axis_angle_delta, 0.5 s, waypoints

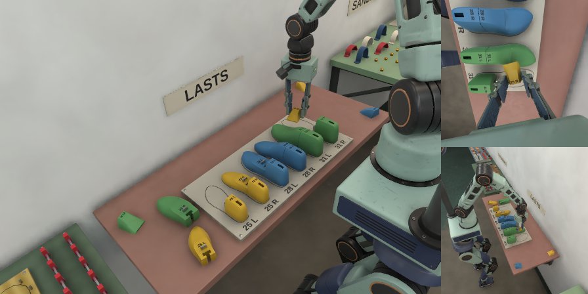R 422 -142 102, 1 0 -100, 97 26 1, 36. Base. Camera -107 615 724, 60 -48 -64, -68 -73 -10

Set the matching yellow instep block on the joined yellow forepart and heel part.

position: -2.2 10.7 1.1; rotation: 0.02 0.00 -1.00 43.3; gripper: 2.1
base: 0.0 0.0 0.0
